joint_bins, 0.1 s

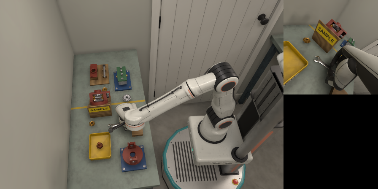R joints -13 9 111 -64 74 86, 583 -18 2, 2 -2 -100, 32 -95 2, 4, tips 24 49 155, 25 85 157, 9 63 98, -14 58 87, -31 57 78. Torso joints 349. Base. Camera 503 617 1147, -2 -59 -81, -100 4 0

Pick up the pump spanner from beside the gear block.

128 128 128 128 128 128 8 128 128 128 128 128 128 128 128 129 128 128 128 128 128 128 128 128 128 128
